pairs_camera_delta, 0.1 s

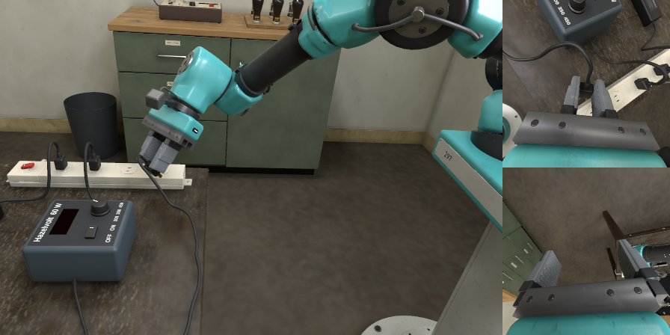R 159 -383 805, -7 85 52, 2 52 -86, 94. L -183 -12 691, -48 87 -7, -81 -41 42, 23. Camera 447, 7 -85 -52

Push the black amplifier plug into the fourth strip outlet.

L: position x=+0 y=-8 z=+4 rotation rx=-6.3 ry=+3.5 rz=+6.0 grip=-23
